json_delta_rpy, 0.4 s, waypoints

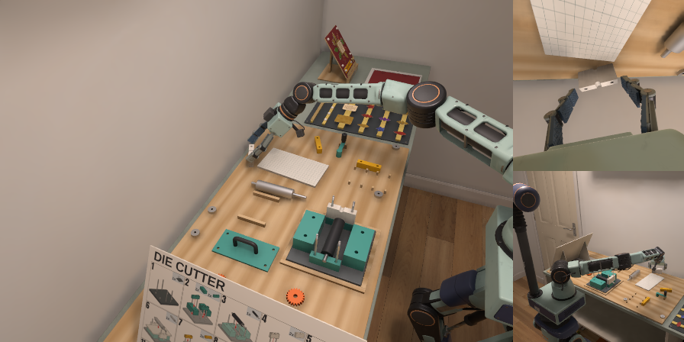R 819 -214 885, 59 26 -76, -40 92 0, 98. Base. Camera 338 681 1657, 35 -67 -65, -90 -43 -4

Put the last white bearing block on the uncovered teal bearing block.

{"arm": {"position": {"x": 0.0, "y": 0.3, "z": -7.6}, "rotation": {"roll": 0.0, "pitch": 0.0, "yaw": -0.1}}, "base": {"forward": 0.0, "left": -0.1, "turn_left": 0.0}}
